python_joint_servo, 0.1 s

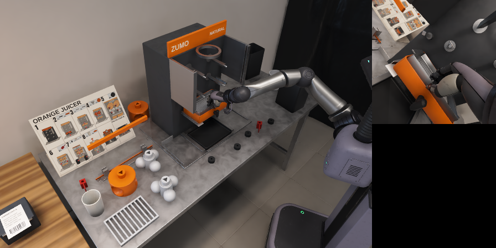R joints 124 18 56 75 72 61 -102, 675 -72 941, 28 -13 -95, 92 -24 31, 0, tips 13 34 103, 18 48 106, 3 46 106, -11 46 102. Torso joints 602. Base. Camera 371 926 1775, 30 -67 -68, -92 -40 0
arm.servo_j([2.164, 0.308, 0.969, 1.304, 1.260, 1.060, -1.782])
arm.gripper.move(0.000)
arm.move_thumb(0.013, 0.034, 0.103)
arm.move_index(0.018, 0.048, 0.106)
arm.move_middle(0.003, 0.046, 0.106)
arm.move_ring(-0.011, 0.046, 0.102)
torso.move(0.602)
base.move(0.000, 0.000, 0.000)

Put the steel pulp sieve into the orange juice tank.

arm.servo_j([2.150, 0.313, 0.983, 1.305, 1.241, 1.066, -1.779])
arm.gripper.move(0.011)
arm.move_thumb(0.013, 0.026, 0.103)
arm.move_index(0.018, 0.053, 0.105)
arm.move_middle(0.003, 0.053, 0.105)
arm.move_ring(-0.011, 0.052, 0.102)
torso.move(0.604)
